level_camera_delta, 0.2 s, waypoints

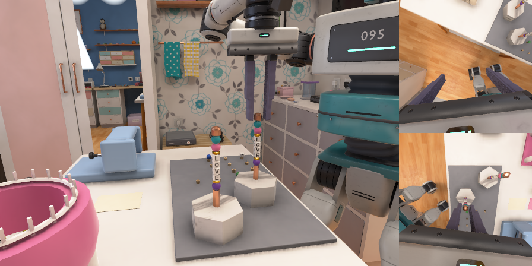R 122 94 511, 0 100 0, -100 0 1, 24. L 402 12 319, 0 100 0, -63 0 78, 128. Base. Camera 1078, -1 25 97, 100 2 0

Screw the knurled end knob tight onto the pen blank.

R500501500500514500487 L499500501 B500500500
